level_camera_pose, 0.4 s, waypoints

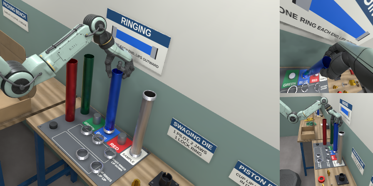R 1 565 980, 0 100 -1, 94 0 33, 42, tips 20 25 149, 31 87 150, 9 86 150, -13 51 67. Camera 918, 10 55 83, 98 -18 0
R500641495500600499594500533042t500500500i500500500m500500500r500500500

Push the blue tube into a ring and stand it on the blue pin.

R500645495501600500594500533027t503529492i498484496m500486495r500499501
